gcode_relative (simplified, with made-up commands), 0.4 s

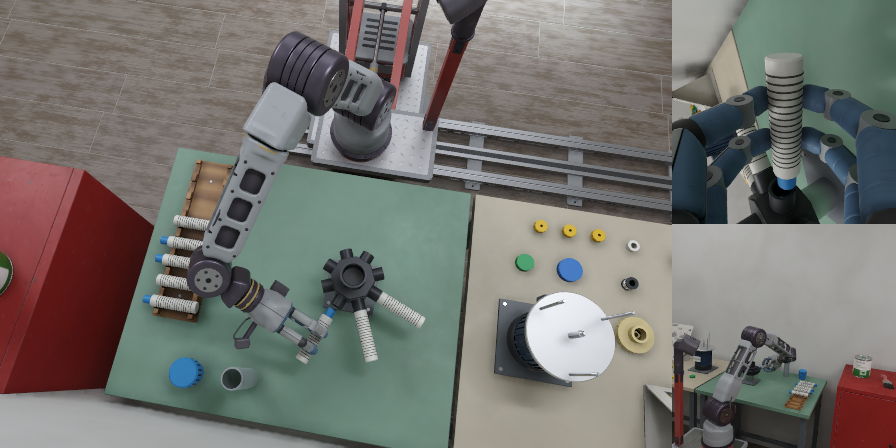R 905 -14 844, 31 78 -55, -20 -51 -84, 17, tips 19 -15 145, 18 18 146, -18 18 146, -18 -15 145. Base. Camera 964 44 1804, -30 -5 -95, -17 99 0

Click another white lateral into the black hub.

G91 G1 X0.2 Y2.0 Z-1.0 A0.4 B-0.1 C-0.2 S2.7
